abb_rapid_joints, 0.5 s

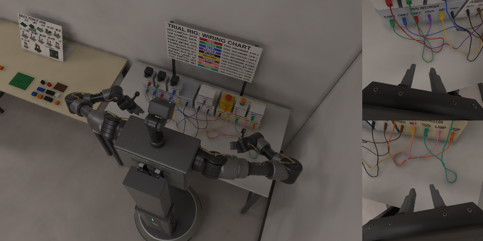R joints 59 70 -87 131 -54 -35 112, 391 -342 212, 34 16 -93, 42 -91 0, 36. L joints 34 65 -54 130 -63 -38 109, 406 330 212, 39 -18 -90, -42 -91 0, 36. Torso joints 928. Base. Camera -400 -306 1874, 44 19 -88, 37 -93 -1
T_ROB_R: MoveAbsJ [58.9,69.9,-87.0,131.3,-53.8,-35.3,111.8], vmax, fine, tool0;
T_ROB_R: g_MoveTo 35.9;
T_ROB_L: MoveAbsJ [33.5,65.5,-53.7,130.5,-63.5,-38.1,108.5], vmax, fine, tool0;
T_ROB_L: g_MoveTo 35.8;
Set_torso [927.9];
Set_base [0.0,0.0,0.0];

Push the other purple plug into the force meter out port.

T_ROB_R: MoveAbsJ [58.9,69.8,-87.0,131.3,-53.9,-35.4,111.8], vmax, fine, tool0;
T_ROB_L: MoveAbsJ [34.5,66.8,-54.1,130.8,-66.5,-35.5,110.2], vmax, fine, tool0;
Set_base [0.2,0.0,0.0];
